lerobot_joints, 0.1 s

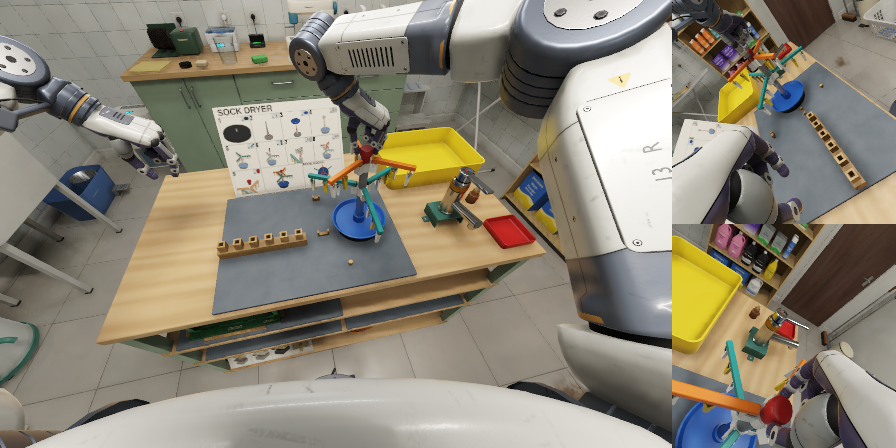R joints 117 4 -119 66 105 -110 144, 593 -92 294, 1 0 -100, -6 -100 0, 16, tips 14 26 124, 15 69 125, 6 45 63, -10 42 56, -22 42 51. L joints 86 65 -69 80 118 -90 -61, 537 364 282, 0 0 -100, -17 99 0, 14, tips 15 -26 124, 15 -67 125, 6 -43 74, -10 -41 66, -21 -39 60. Torso joints 711. Camera 126 -3 596, 63 -2 -78, -4 -100 0
{"right_j1.pos": 117.1, "right_j2.pos": 3.6, "right_j3.pos": -118.5, "right_j4.pos": 66.5, "right_j5.pos": 104.8, "right_j6.pos": -109.6, "right_j7.pos": 144.3, "right_grip.pos": 16, "right_thumb_x.pos": 14.0, "right_thumb_y.pos": 26.0, "right_thumb_z.pos": 124.0, "right_index_x.pos": 14.5, "right_index_y.pos": 68.6, "right_index_z.pos": 125.1, "right_middle_x.pos": 6.3, "right_middle_y.pos": 44.8, "right_middle_z.pos": 62.6, "right_ring_x.pos": -10.5, "right_ring_y.pos": 42.4, "right_ring_z.pos": 55.9, "right_little_x.pos": -22.0, "right_little_y.pos": 41.7, "right_little_z.pos": 50.7, "left_j1.pos": 86.0, "left_j2.pos": 64.8, "left_j3.pos": -69.1, "left_j4.pos": 80.1, "left_j5.pos": 118.5, "left_j6.pos": -89.8, "left_j7.pos": -61.3, "left_grip.pos": 15, "left_thumb_x.pos": 14.9, "left_thumb_y.pos": -26.0, "left_thumb_z.pos": 124.1, "left_index_x.pos": 15.1, "left_index_y.pos": -67.5, "left_index_z.pos": 125.2, "left_middle_x.pos": 6.1, "left_middle_y.pos": -43.3, "left_middle_z.pos": 74.2, "left_ring_x.pos": -9.8, "left_ring_y.pos": -40.5, "left_ring_z.pos": 65.6, "left_little_x.pos": -21.3, "left_little_y.pos": -39.0, "left_little_z.pos": 59.8, "t1.pos": 710.7}

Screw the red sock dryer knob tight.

{"right_j1.pos": 117.0, "right_j2.pos": 3.6, "right_j3.pos": -118.5, "right_j4.pos": 66.4, "right_j5.pos": 104.9, "right_j6.pos": -109.6, "right_j7.pos": 144.3, "right_grip.pos": 21, "right_thumb_x.pos": 14.2, "right_thumb_y.pos": 22.6, "right_thumb_z.pos": 123.8, "right_index_x.pos": 14.5, "right_index_y.pos": 71.6, "right_index_z.pos": 125.1, "right_middle_x.pos": 6.3, "right_middle_y.pos": 44.9, "right_middle_z.pos": 62.5, "right_ring_x.pos": -10.7, "right_ring_y.pos": 42.6, "right_ring_z.pos": 55.5, "right_little_x.pos": -21.3, "right_little_y.pos": 40.9, "right_little_z.pos": 51.5, "left_j1.pos": 86.0, "left_j2.pos": 64.9, "left_j3.pos": -69.1, "left_j4.pos": 80.1, "left_j5.pos": 118.5, "left_j6.pos": -89.8, "left_j7.pos": -61.3, "left_grip.pos": 15, "left_thumb_x.pos": 15.3, "left_thumb_y.pos": -25.9, "left_thumb_z.pos": 124.1, "left_index_x.pos": 15.0, "left_index_y.pos": -67.5, "left_index_z.pos": 125.0, "left_middle_x.pos": 6.5, "left_middle_y.pos": -43.5, "left_middle_z.pos": 74.6, "left_ring_x.pos": -9.8, "left_ring_y.pos": -40.7, "left_ring_z.pos": 65.5, "left_little_x.pos": -21.3, "left_little_y.pos": -39.3, "left_little_z.pos": 59.3, "t1.pos": 710.6}
